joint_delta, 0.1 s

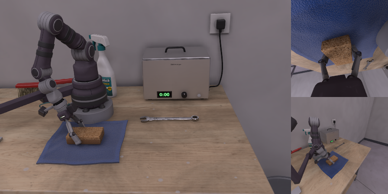R joints 58 44 -15 128 -34 17 -107, 141 -124 25, 29 29 -91, -70 71 0, 61. Camera 871 -451 497, -70 58 -41, 66 75 -5

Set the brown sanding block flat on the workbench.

R495440492516500543514488
